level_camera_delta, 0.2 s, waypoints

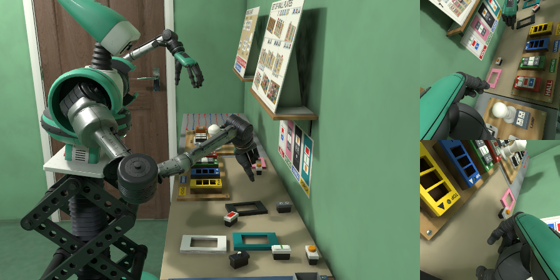R 128 464 1152, 37 93 3, -12 1 99, 23, tips 15 20 124, 15 74 125, 6 44 75, -10 40 66, -21 39 60. L -102 244 1636, 2 100 0, -73 1 68, 96, tips 15 12 123, 21 -106 124, 4 -106 125, -13 -107 122, -28 -104 102. Base. Camera 546, 0 29 96, 100 0 0

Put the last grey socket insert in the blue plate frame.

R546504451502497491501t500500500i500500500m500500499r500500501l501500499 L500500500 B500500500
